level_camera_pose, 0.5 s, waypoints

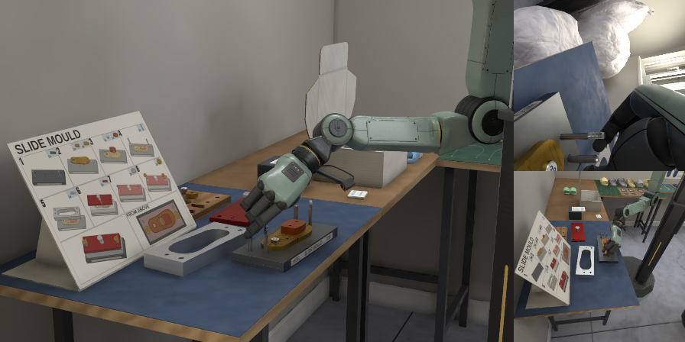R -7 477 1438, -61 78 13, -32 -9 -94, 10, tips 19 36 148, 21 76 150, 8 53 88, -14 49 79. Base. Camera 545, 0 24 97, 100 0 0
R498619610439578513468491406010t500500500i500500500m500500500r500500500 B500500500

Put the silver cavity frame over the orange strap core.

R508604656444583505482494402010t500500501i500500501m500500501r500500499
